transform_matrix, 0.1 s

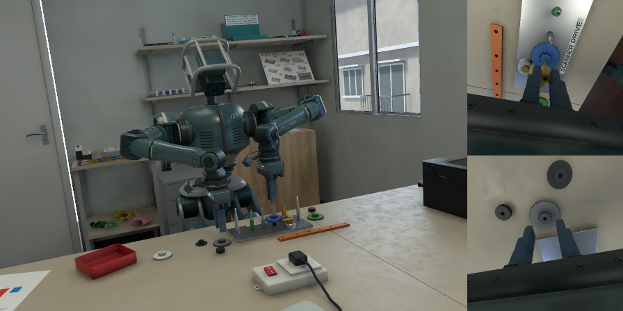R 536 -151 809, -1 0 -100, -100 0 1, 33. L 504 41 860, 0 0 -100, -100 0 0, 14. Base. Camera 1726 -459 1233, -94 29 -17, 31 94 -10
right matrix: 0.005 -1.000 -0.005 0.536 -1.000 -0.005 0.002 -0.151 -0.002 0.005 -1.000 0.809; gripper: 0.033
left matrix: 0.002 -1.000 -0.001 0.504 -1.000 -0.002 -0.001 0.041 0.001 0.001 -1.000 0.860; gripper: 0.014
base: 0.000 0.000 0.000

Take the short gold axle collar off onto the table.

right matrix: 0.005 -1.000 -0.007 0.535 -1.000 -0.005 0.001 -0.136 -0.001 0.007 -1.000 0.851
left matrix: 0.002 -1.000 -0.001 0.510 -1.000 -0.002 -0.001 0.062 0.001 0.001 -1.000 0.891; gripper: 0.009
